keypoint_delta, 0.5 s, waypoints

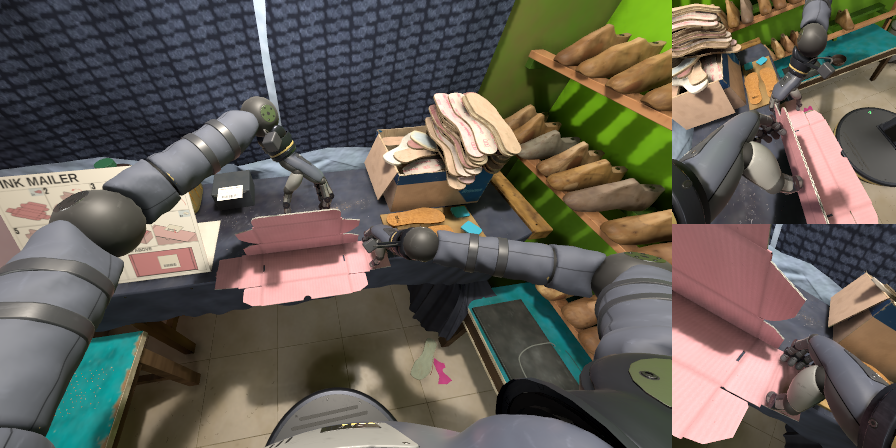R 99 608 404, -22 98 0, -19 -5 98, 53, tips 18 14 124, 21 82 125, 4 83 125, -13 83 121, -27 85 109. L -71 439 415, -13 92 -38, -96 -22 -20, 69, tips 15 -4 124, 21 -88 126, 4 -89 125, -12 -90 122, -28 -92 108. Base. Head -10 50. Camera 1376, 0 76 65, 100 0 0

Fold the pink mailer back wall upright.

R501515501499499500501502491t496501500i500500500m499500502r500500500 L503588501524515504537491503t500499500i500498499m500500500r500500500l500501500 B500500500
